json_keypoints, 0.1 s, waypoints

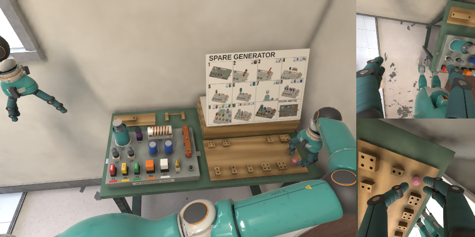R 323 -699 871, 0 0 -100, -95 -31 0, 30, tips 0 -23 145, 12 24 146, -12 23 146. L 507 216 1110, 0 0 -100, 0 -100 0, 126, tips 0 75 145, 12 -74 147, -12 -74 147. Base. Camera -43 -159 1621, 65 -10 -75, -17 -99 -1
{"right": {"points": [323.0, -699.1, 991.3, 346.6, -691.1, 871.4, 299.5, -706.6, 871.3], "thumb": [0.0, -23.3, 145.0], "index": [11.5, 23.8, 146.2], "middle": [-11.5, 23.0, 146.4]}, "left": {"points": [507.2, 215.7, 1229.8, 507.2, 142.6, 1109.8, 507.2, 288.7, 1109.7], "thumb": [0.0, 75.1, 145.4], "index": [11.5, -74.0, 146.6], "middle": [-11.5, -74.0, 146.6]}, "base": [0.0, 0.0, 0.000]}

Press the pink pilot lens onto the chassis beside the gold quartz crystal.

{"right": {"points": [323.1, -698.4, 973.3, 347.3, -691.0, 853.3, 298.8, -706.7, 853.4], "thumb": [0.0, -24.3, 145.0], "index": [11.5, 22.9, 146.4], "middle": [-11.5, 24.0, 146.4]}, "left": {"points": [507.9, 215.1, 1229.7, 507.9, 142.0, 1109.8, 507.9, 288.1, 1109.7]}, "base": [0.3, 0.3, 0.001]}
